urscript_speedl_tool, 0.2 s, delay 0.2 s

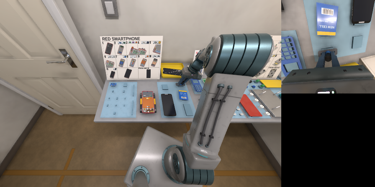R 307 528 470, -22 98 0, -98 -22 -1, 19. Base. Head 26 55. Camera 552, 0 82 57, 100 0 0

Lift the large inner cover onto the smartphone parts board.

speedl(in_tool([0.000, 0.014, -0.029, 0.45, 0.01, 0.00]), a=5)
rq_move(255)
set_base([0.000, 0.000, 0.00])
set_head([0.00, 0.00])
